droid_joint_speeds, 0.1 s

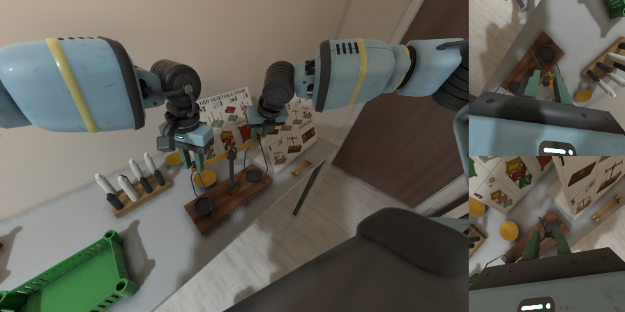R joints -30 132 55 106 88 -67 70, 567 -290 251, 41 -9 -91, -23 -97 -1, 28. L joints 138 0 -107 76 -62 82 26, 495 -50 255, -1 1 -100, 69 72 0, 28. Torso joints 432. Base. Camera 178 -33 550, 69 -29 -66, -39 -92 0

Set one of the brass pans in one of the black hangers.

[0.01, 0.01, 0.00, -0.01, 0.02, -0.01, -0.01, 0.75, 0.00, 0.00, 0.00, -0.03, 0.01, 0.02, -0.03, 0.75, 0.000, 0.000, 0.000, 0.00]
